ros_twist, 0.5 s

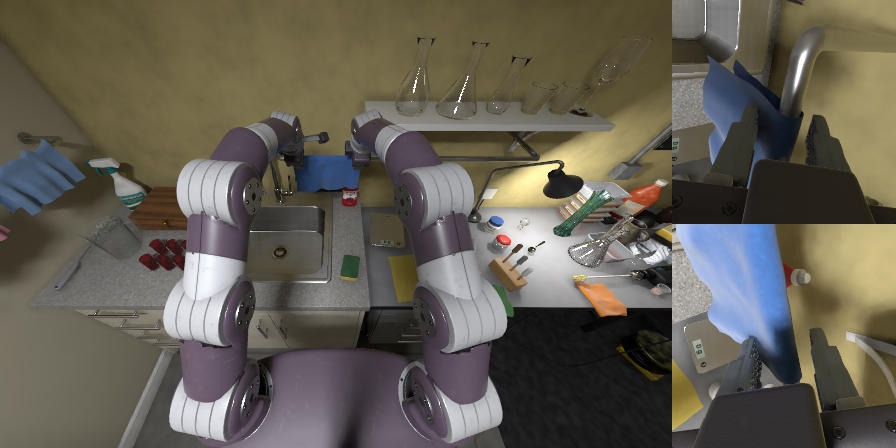R 677 -73 1278, 64 1 -77, 77 0 64, 44. L 679 119 1277, 64 0 -76, 76 0 64, 43. Base. Head 0 48. Camera 23 0 1686, 67 0 -75, 0 -100 0

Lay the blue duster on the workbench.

right_twist: {linear: {x: 0.014, y: 0.001, z: -0.019}, angular: {x: 0.00, y: 0.00, z: 0.00}}
right_gripper: {position: 0.044}
left_twist: {linear: {x: -0.003, y: 0.000, z: -0.031}, angular: {x: 0.00, y: 0.00, z: 0.00}}
left_gripper: {position: 0.043}
cmd_vel: {linear: {x: 0.000, y: 0.000}, angular: {z: 0.000}}
head: {pan: 0.00, tilt: 0.00}
